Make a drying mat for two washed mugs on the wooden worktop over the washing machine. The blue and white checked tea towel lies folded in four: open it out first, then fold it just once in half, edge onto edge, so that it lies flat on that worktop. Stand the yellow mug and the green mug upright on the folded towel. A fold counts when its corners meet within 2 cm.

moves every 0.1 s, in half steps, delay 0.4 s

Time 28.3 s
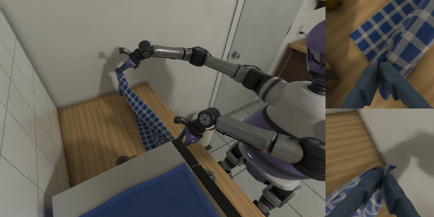C543 R441635469424565507509500600003e558617487 L522665361450586502503500600002e614608312

R555578543499500484500 L537530521501500496500
R555576543499500484500 L537530519499500494500
R555576543499500484500 L535530519
R555576543499500484500 L537530521501500496500e499496504
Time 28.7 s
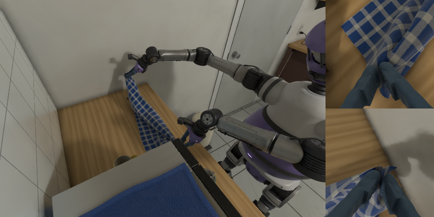C543 R452649478428569506508500600003e567622498 L527669364451587501503500600002e614608312

R555572543499500486500 L537530521501500496500
R554564538498500489500 L533530520
R549554533 L529530518500500498500
R536538523 L522522512
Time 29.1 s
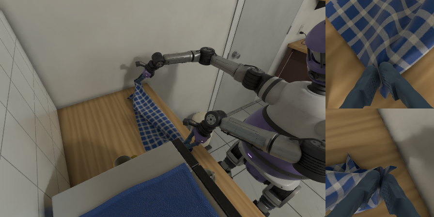C543 R464666488436577506508499600003e576625507 L536676368454589501503500600002e614608311

R524524515500500498537 L515514509500500498538
R513512506
L502502500
hold
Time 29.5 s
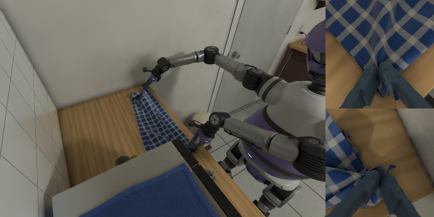C543 R476680496442582505508500600003e585626513 L543683373456590501503500600002e614608312

hold
hold
hold
hold
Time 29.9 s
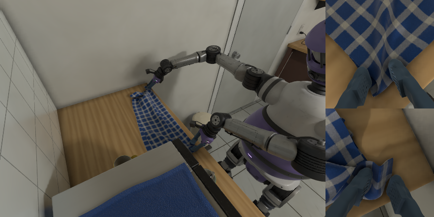C543 R479684498443582505509500600035e588626514 L545685374456590501503500600039e614608312

R501482496 L495482503
R498464491500498500503 L491464504500500502503
R487450483500494502500 L480450498499498504500
R469446472499490506510 L464446487499494508510
R442462463498484512500 L445460469499490514500
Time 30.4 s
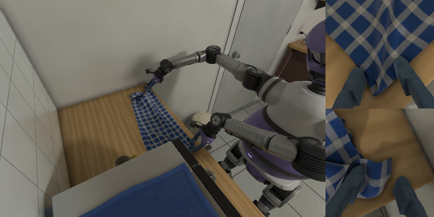C543 R479683498443582505509500600040e588626514 L545684374457590501503500600040e614608312

R418484458497478516509 L429482454498486520509
R404496456499474518500 L421494445498484524500
R400498455499472518508e431496445 L421498443497484526508e500508502
R402498456498472520500e430498436 L421498443497484526500
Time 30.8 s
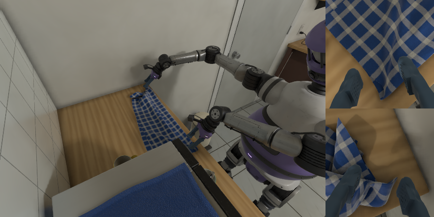C543 R474672493440580501502501600050e586626513 L539673372452588499500501600050e614605313

R408496459498474520503 L426496448498484524503
R430502469499480514500 L444498459499488518500
R455502480500488510500 L462500473498492512500
R479500492499494506500 L482500487499496508500
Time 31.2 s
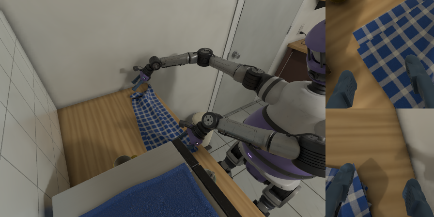C543 R453671483432572486482501598067e572626503 L521672360438578491487501599067e614606314

R494500499
hold
hold
R510500502500502500503
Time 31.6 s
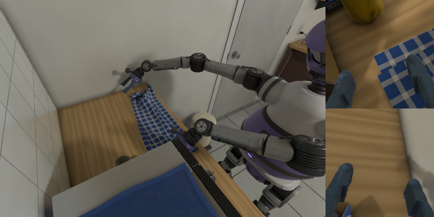C543 R440671477428565476469500595070e560628490 L510672352430570485479500598070e612611317

R524498504500502500507
R541494512500504498500
R554492514501506496507
R561492513501506496500
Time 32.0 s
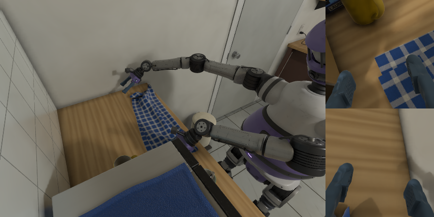C543 R440671477427565476469500595070e559628489 L510671352429569485479500598070e612611317

R559492513501506496500
R545494510
R530498505500502498500
R514500503
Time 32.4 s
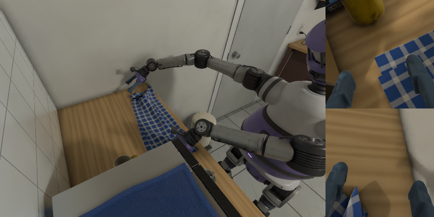C543 R449670479428566479472500596083e567626498 L510671352429569485479500598070e612611317

R504500501500500500503
R500500500500500500503
R500500500500500500503
hold
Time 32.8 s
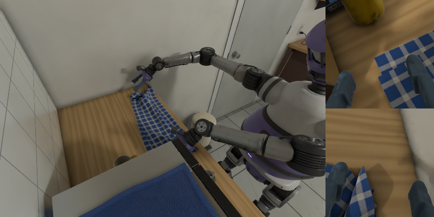C543 R458669481428567482475500597083e576626507 L510671352429569485479500598070e612611317

hold
hold
hold
hold
R494508491501496494488 L499506504500500502493
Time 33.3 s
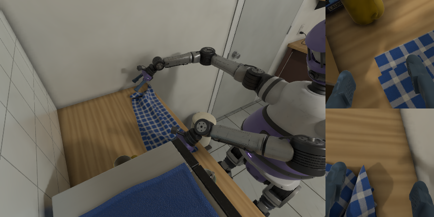C543 R459669481428567482475500597086e577626507 L510671352429569485479500598070e612611317

R485516481505494487466 L497516508499502506477e498518498
R475526469508490479500 L492528511498502512500e496530499
R472532462509488475487 L492536513497502514468e496540499
R480534468506490481500 L493538515497504514500e496546497
R489536482504494489500 L496536511498504512500e497548495
R497534495501498494500 L499532508
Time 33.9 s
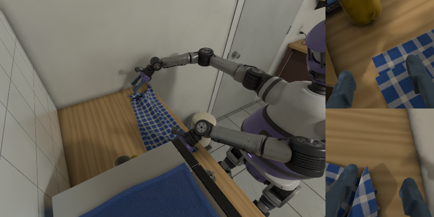C543 R456671479433572481472499596052e573626504 L509674353427567485480500598062e612613317

R500532500500500498500 L499528504499500504500
R500524502 L498518502
R502516500 L500512498
R500508500 L500506498
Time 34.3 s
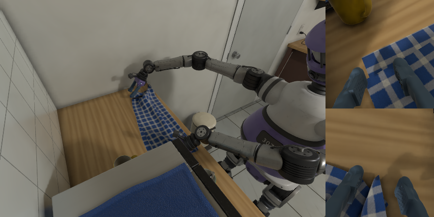C543 R452679473445581480465500594045e563627493 L508682356421560486482500598037e611622316

R500502500 L500502500500500500497
hold
hold
hold
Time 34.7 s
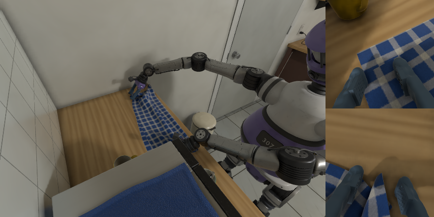C543 R453684473445581480465500594045e562628492 L508685356420558486482500598037e611626317

hold
R498500500500500500485 L498504500500500498490
R498500500500500500470 L498506498500500498490
L500506500500500500490
R500502500500500500460 L502506500500500500490
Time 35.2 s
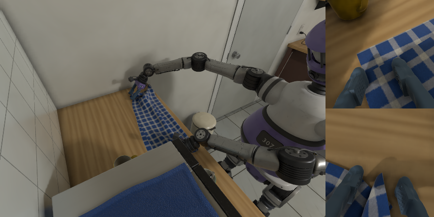C543 R453684473445581480465500594045e562628492 L508685356420558486482500598035e611626317

R500502500500500500479 L500506500500500498490
L498506500500500498490
L500504500500500500493
L502504500500500500493
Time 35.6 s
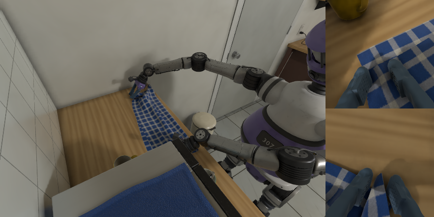C543 R452684473445581480465500594007e562628492 L508686356420558485482500598025e611626317

L500504500500500498493
L500504500
L500504500500500500495
hold
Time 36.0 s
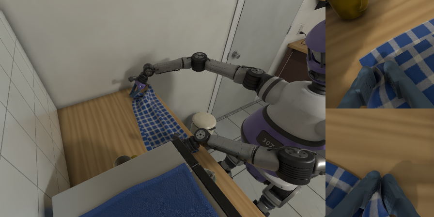C543 R453684473445581480465500594001e562628492 L508686356420558485482500598008e611626317

hold
hold
hold
R502490502 L502492500
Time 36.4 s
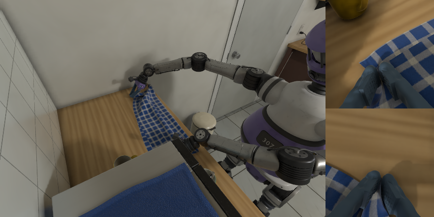C543 R453684473445581480465500594001e562628492 L508686356420558485482500598002e611626317

R503478507 L506478501
R504460513 L510456502
R505446517 L513438505
R507438520 L515426505
R505434519500502502500 L513424505
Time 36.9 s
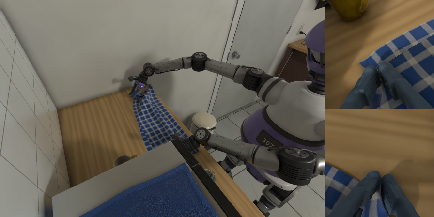C543 R453683473445581480465500594001e562628493 L508685356420559486482500598002e611626317

R497426518499504508500e510478510 L510418502500502502500
R487418514497510514500e510478510 L504412499499502506500
R478408508498516520500e511484508 L497406493498502510500
R471402505497518526500e507486505 L493402493498504512500
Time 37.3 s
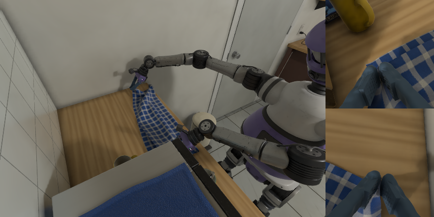C543 R454670477445581480466500594001e564625495 L511670357420559485482500598002e612617314

R467398504497520528500e504484501 L490398490499504514500
R469398504497520528500 L491398492499504514500
R469398504497520530500 L492400490497504514500e518456493
R468398506497520530500 L492400490497504514500e519456495
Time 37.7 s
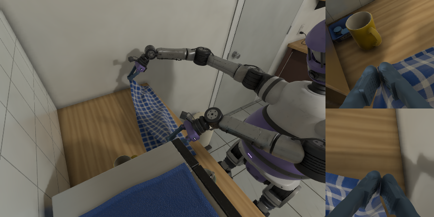C543 R450651480434573484474498597001e566621497 L512650357417554486484500599002e614607310

R468396506497520530500 L492398490497504514500e517464495
R469396504497520530500 L490398490499506516500e517466495
R469396500496518534500 L488398490498506520500
R470396499497516538500 L486398489498508524500
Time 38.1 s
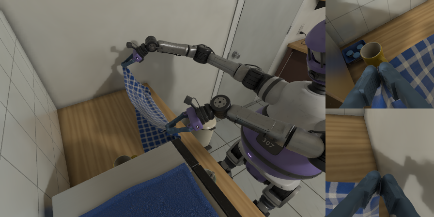C543 R443628481418556494490497599001e566618496 L510627355411545488487500599002e618597308

R469396494500510547500 L480396488498510534500
R468396488502504553500 L472398485498512542500
R468402486504502554500 L468404484500514545500
R470412484505502548500e480492466 L467412482500514543500
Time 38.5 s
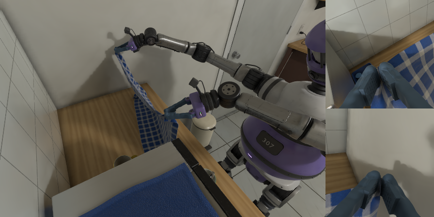C543 R437605481406535505505499600001e563613492 L507605352406532492491500600002e622589307

R471436482504500535500 L460436476500510533500
R473460483502500523500 L454462473498506520500
R474484485502500511500 L450482473e481516537
R476496487 L452494471e481508547
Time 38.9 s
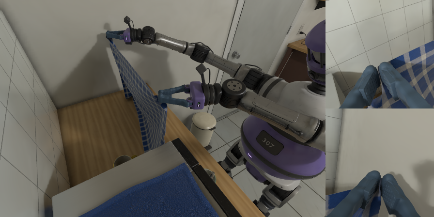C543 R430582479400497508508500600001e559612487 L501582349400502501501499600002e623589305

R483496491 L463498479
R489496494 L476498485
L489498492502500500500
L498500498
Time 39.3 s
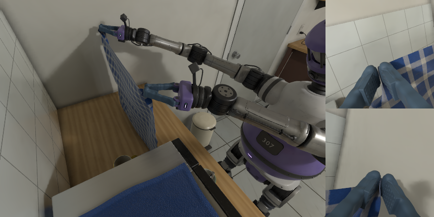C543 R424574475402483508508500600001e554610477 L491574343401490505505501600002e619593309

hold
hold
hold
hold
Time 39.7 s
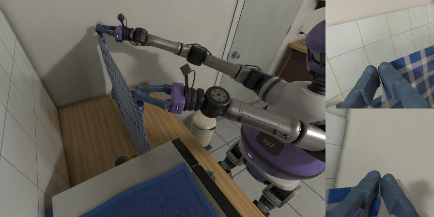C543 R422574474402483508508500600001e552608471 L486574341401490505505500600002e617595316

hold
hold
hold
hold
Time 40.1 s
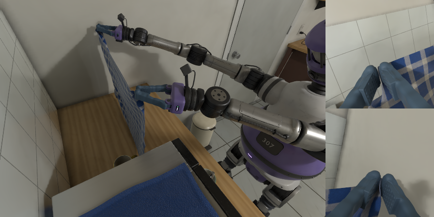C543 R422574474402483508508500600001e552608472 L486574341401490505505500600002e617595316

hold
hold
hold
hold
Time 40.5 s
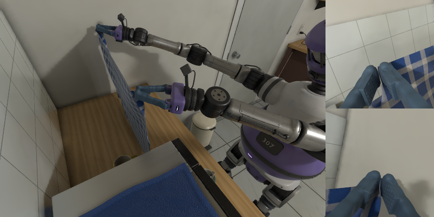C543 R422574474402483508508500600001e552608472 L486574341401490505505500600002e617595316

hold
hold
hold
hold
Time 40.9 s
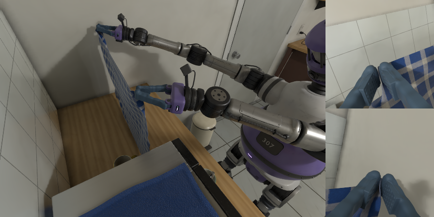C543 R422574474402483508508500600001e552608472 L486574341401490505505500600002e617595316

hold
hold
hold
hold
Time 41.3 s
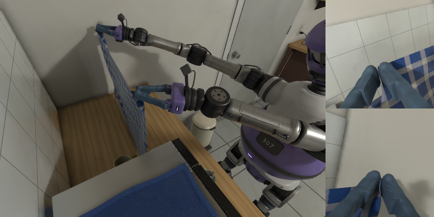C543 R422574474402483508508500600001e552608472 L486574341401490505505500600002e617595316

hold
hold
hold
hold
